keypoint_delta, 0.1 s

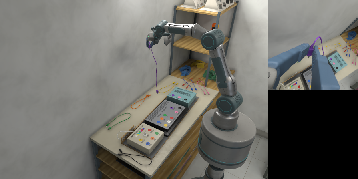R 117 699 1686, -28 77 57, 96 18 22, 13. Base. Camera 1325, -1 55 83, 100 2 0

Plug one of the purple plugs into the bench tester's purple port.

R537507547507496509481491504 B500500500
